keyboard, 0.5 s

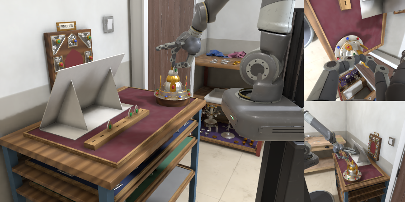R 123 265 1236, -35 87 34, -61 -49 62, 0, tips 0 4 168, 30 126 155, 0 22 180, -30 127 155. Base. Camera 486, 0 34 94, 100 0 0

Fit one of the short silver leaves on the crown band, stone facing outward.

> d36 f48 w26 e4
